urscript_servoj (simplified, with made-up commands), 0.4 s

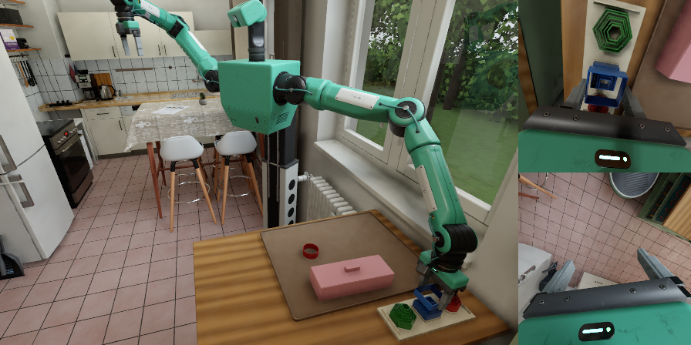R joints 5 128 23 103 -45 104 -154, 396 -419 709, 0 0 -100, 0 100 0, 110. L joints 12 87 -60 55 -61 51 -78, 286 862 87, -1 0 -100, -56 -83 1, 59. Torso joints 853. Base. Camera 996 850 757, -66 -60 -45, -66 75 -2
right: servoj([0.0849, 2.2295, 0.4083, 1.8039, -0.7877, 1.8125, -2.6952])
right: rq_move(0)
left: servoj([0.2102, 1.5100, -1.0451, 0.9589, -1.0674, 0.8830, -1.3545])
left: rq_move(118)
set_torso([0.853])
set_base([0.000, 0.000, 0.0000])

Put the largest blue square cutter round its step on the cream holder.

left: servoj([0.2181, 1.4158, -1.0397, 0.8601, -1.0952, 0.8724, -1.3824])
left: rq_move(132)
set_base([0.000, 0.000, 0.0004])
